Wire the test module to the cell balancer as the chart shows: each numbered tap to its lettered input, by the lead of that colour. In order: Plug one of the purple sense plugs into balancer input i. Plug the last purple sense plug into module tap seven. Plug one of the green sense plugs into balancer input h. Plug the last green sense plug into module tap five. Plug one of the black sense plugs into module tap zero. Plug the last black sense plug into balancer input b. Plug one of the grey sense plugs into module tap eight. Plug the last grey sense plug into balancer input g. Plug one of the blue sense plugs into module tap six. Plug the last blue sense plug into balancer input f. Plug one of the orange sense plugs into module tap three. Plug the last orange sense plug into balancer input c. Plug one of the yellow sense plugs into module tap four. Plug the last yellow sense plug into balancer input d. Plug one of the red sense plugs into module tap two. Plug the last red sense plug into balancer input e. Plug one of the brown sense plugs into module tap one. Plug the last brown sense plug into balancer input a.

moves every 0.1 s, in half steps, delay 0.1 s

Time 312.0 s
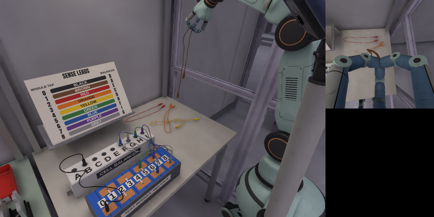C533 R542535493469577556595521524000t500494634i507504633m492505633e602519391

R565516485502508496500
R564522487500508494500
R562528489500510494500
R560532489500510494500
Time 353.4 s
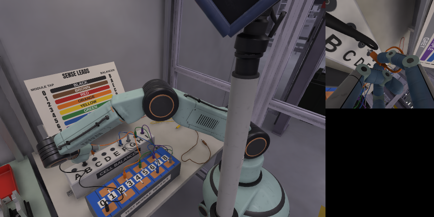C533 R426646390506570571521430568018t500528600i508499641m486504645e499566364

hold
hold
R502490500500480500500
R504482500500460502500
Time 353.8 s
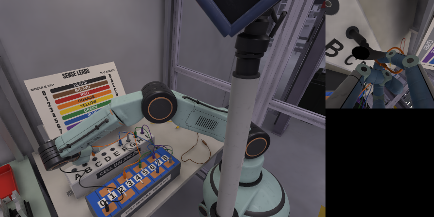C533 R426647390506570571520429568018t500527600i508499641m486504645e499567364

R508486500500446500500
R510498498498442498500
R506502498498462498500
hold
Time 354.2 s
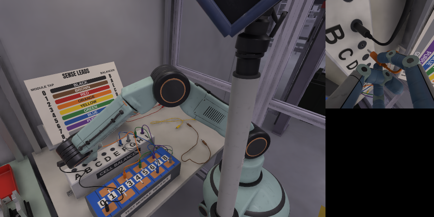C533 R427645390480570568494430571018t500528600i508499641m486504645e508552367

hold
hold
R500512498500500502500
R500522498502502502500
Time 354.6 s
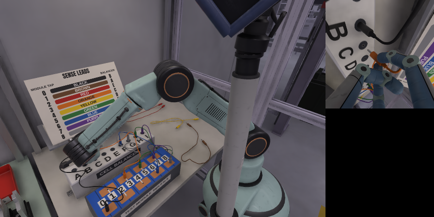C533 R427646390477571567490430571018t500528600i508499641m486504645e509550367

R500516498502502502500
hold
hold
hold
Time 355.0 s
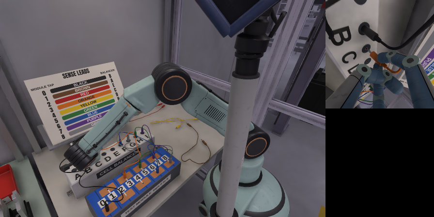C533 R427649389477570568491429570018t500527600i508499641m486504645e508552367

hold
R500504500
R500506500
R500510500
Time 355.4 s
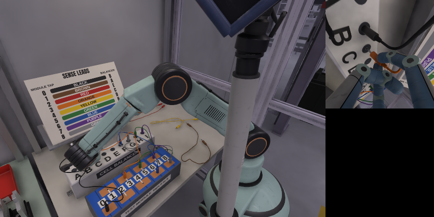C533 R427649389477570568491429570018t500528600i508499641m486504645e508552367

R500512500
R500514500
R500514500
R500512500
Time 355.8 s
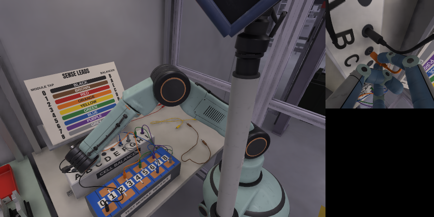C533 R427651389476570568491429570018t500527600i508500641m486505645e507554366

R500510500
hold
hold
hold
Rt500500501i508504500m495503500
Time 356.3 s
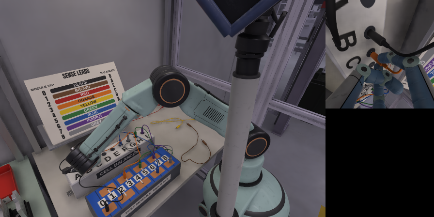C533 R427652389476570568492429570018t500528600i508500641m486505645e506554366

Ri507504499m492504499
Rt500501502i507504499
Ri510506502m496503500
Ri506506505m502501502
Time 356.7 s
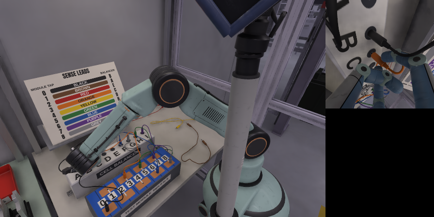C533 R427653389477570568491429570028t500528602i514504640m479509644e506554366

Rt500499498i500503504m504500502
Ri497501503
Ri498501502
Ri499501502
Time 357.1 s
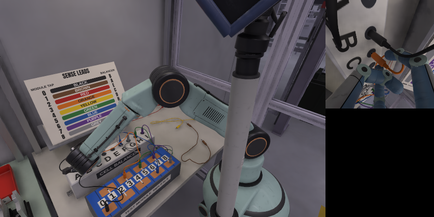C533 R427653389477570568491429570029t500528600i517508645m482509646e506554366

Rm501500500
hold
Rt500501501
Rt500501502
R502490500t500501502
R506482498
R504486498
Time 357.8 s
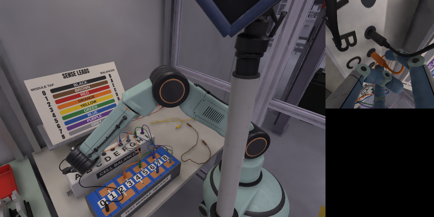C533 R427652389477570568491429570029t500528602i517509647m483509646e506554366

hold
R500500500
hold
Ri492496500m507496500
Ri485492492m515492492
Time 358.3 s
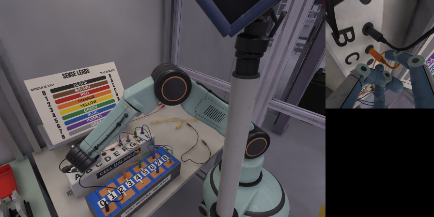C533 R428650389477570568491429570029t500529602i517509647m483509646e507553366

Ri485492492m515492492
Ri486492491m514492491
Ri485494490m515494490
Rm515495490
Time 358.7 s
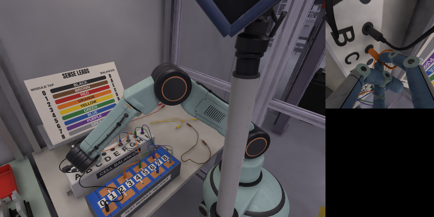C533 R428650389477570568491429570016t500529602i509503644m491503643e507553366

Rt500499499i485496491m515496491
Rt500499497
Rt500499498
Ri485497491
hold
